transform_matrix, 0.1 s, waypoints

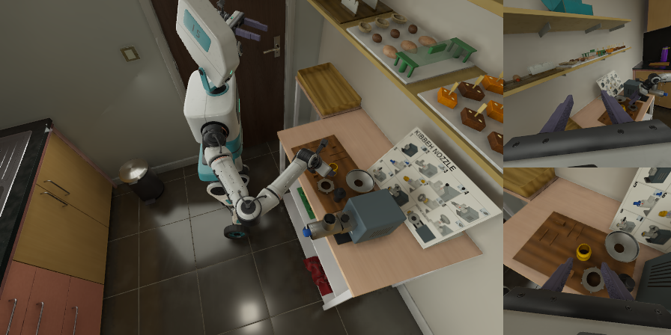R 529 -241 127, 49 32 -81, 55 -84 0, 69. L 280 271 523, 87 -46 -17, -48 -88 -6, 69. Base. Camera 248 -861 1075, -6 57 -82, 99 -4 -10
right matrix: 0.680 0.549 0.486 0.529 0.446 -0.836 0.321 -0.241 0.582 -0.002 -0.813 0.127; gripper: 0.069
left matrix: 0.120 -0.480 0.869 0.280 -0.136 -0.875 -0.464 0.271 0.984 -0.062 -0.170 0.523; gripper: 0.069
base: 0.000 0.000 0.000

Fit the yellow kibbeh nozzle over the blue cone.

right matrix: 0.679 0.549 0.488 0.528 0.445 -0.836 0.322 -0.242 0.584 -0.001 -0.812 0.128
left matrix: 0.123 -0.489 0.864 0.281 -0.141 -0.870 -0.472 0.270 0.982 -0.064 -0.177 0.523
base: 0.002 0.000 0.027
